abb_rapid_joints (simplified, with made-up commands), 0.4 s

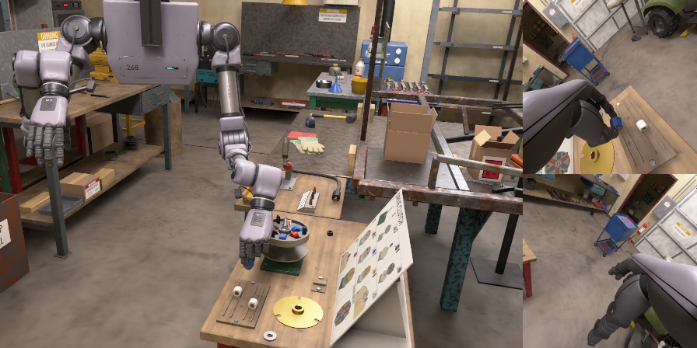R joints 24 17 127 -163 112 -169, 476 -198 400, 0 0 -100, 100 0 0, 96, tips 15 -12 123, 26 105 124, 5 106 125, -16 106 122, -40 102 103. L joints 13 5 86 20 -65 -28, 551 266 122, 1 3 -100, -91 41 0, 4, tips 14 -33 124, 22 -60 126, 5 -44 63, -12 -42 56, -28 -39 51. Torso joints 619. Base. Camera 1601 122 778, -92 14 -36, 14 99 4
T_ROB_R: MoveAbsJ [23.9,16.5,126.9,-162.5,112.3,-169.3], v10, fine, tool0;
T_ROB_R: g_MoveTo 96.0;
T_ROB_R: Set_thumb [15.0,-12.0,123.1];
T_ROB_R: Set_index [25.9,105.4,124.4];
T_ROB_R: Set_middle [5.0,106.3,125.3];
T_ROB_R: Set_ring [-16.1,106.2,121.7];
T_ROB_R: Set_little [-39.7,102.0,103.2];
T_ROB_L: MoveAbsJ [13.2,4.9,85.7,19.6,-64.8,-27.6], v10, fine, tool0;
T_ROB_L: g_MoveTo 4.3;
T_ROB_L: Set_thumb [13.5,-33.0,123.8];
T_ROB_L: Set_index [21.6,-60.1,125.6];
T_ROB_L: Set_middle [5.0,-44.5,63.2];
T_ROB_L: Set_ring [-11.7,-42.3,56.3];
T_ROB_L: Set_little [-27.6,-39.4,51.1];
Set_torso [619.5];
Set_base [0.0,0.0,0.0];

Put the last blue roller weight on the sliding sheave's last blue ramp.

T_ROB_R: MoveAbsJ [23.8,16.3,127.0,-162.8,112.3,-169.4], v10, fine, tool0;
T_ROB_L: MoveAbsJ [-4.1,18.3,112.1,33.3,-72.7,-27.4], v300, fine, tool0;
T_ROB_L: g_MoveTo 0.0;
T_ROB_L: Set_thumb [15.8,-43.6,120.5];
T_ROB_L: Set_index [20.6,-48.8,121.8];
T_ROB_L: Set_ring [-11.5,-41.5,56.9];
T_ROB_L: Set_little [-27.3,-39.5,51.0];
Set_base [0.0,0.1,0.0];
